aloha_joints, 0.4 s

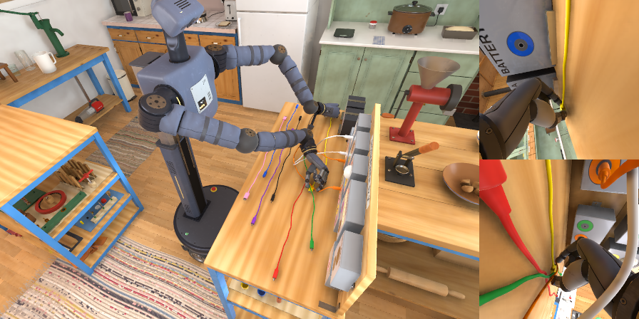R joints 64 -16 -97 35 16 -98 50, 615 -55 873, -10 -82 -57, 99 -14 2, 16, tips 15 25 125, 15 68 125, 6 43 74, -10 40 66, -21 39 59. L joints 80 48 -123 78 17 -66 58, 613 503 871, 0 82 -57, -100 -1 -1, 3, tips 15 -35 124, 15 -61 126, 7 -44 63, -10 -41 57, -22 -41 51. Torso joints 745. Base. Camera 633 -747 1691, -32 64 -70, 92 39 -7
[1.400, 0.833, -2.145, 1.366, 0.291, -1.146, 1.007, 0.03, 0.015, -0.035, 0.124, 0.015, -0.061, 0.126, 0.007, -0.044, 0.063, -0.010, -0.041, 0.057, -0.022, -0.041, 0.051, 1.114, -0.275, -1.692, 0.610, 0.286, -1.709, 0.877, 0.16, 0.015, 0.025, 0.125, 0.015, 0.068, 0.125, 0.006, 0.043, 0.074, -0.010, 0.040, 0.066, -0.021, 0.039, 0.059, 0.745, 0.000, 0.000, 0.000]

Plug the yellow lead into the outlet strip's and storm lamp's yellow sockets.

[1.399, 0.834, -2.145, 1.364, 0.297, -1.142, 1.003, 0.00, 0.016, -0.052, 0.118, 0.018, -0.042, 0.119, 0.007, -0.045, 0.062, -0.011, -0.042, 0.056, -0.021, -0.041, 0.051, 1.168, -0.163, -1.624, 0.846, 0.318, -1.794, 0.891, 0.10, 0.015, 0.025, 0.124, 0.017, 0.059, 0.124, 0.007, 0.043, 0.074, -0.010, 0.040, 0.066, -0.021, 0.039, 0.060, 0.745, 0.000, 0.000, 0.000]
